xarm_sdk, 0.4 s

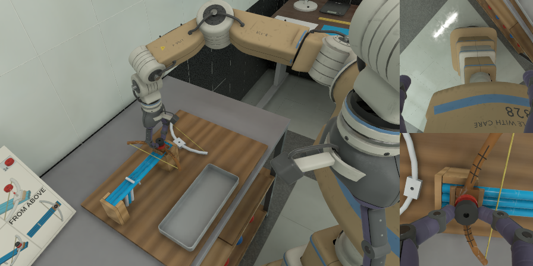R 443 -483 153, 0 0 -100, 72 70 0, 22, tips 0 -19 146, 0 19 146. L 276 67 517, 0 0 -100, 0 -100 0, 126, tips 0 75 146, 0 -74 147. Base. Camera 456 199 848, -15 -69 -71, -96 27 -5
right.set_servo_cartesian([442.7, -483.2, 153.5, 179.8, 0.1, 134.3])
right.set_gripper_position(145)
right.move_thumb(0.0, -19.5, 145.7)
right.move_index(0.0, 18.7, 146.3)
left.set_servo_cartesian([275.9, 67.3, 517.1, -179.9, 0.1, 0.0])
left.set_gripper_position(850)
left.move_thumb(0.0, 74.6, 146.0)
left.move_index(0.0, -74.0, 146.6)
base.move(0.0, 0.0, 0.0)

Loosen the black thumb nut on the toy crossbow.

right.set_servo_cartesian([442.6, -482.8, 152.1, 179.7, 0.0, 185.9])
right.set_gripper_position(44)
right.move_thumb(0.0, -7.8, 141.6)
right.move_index(0.0, 2.2, 140.2)
left.set_servo_cartesian([275.7, 67.6, 516.7, -180.0, 0.1, 0.0])
base.move(0.0, -0.1, 0.0)
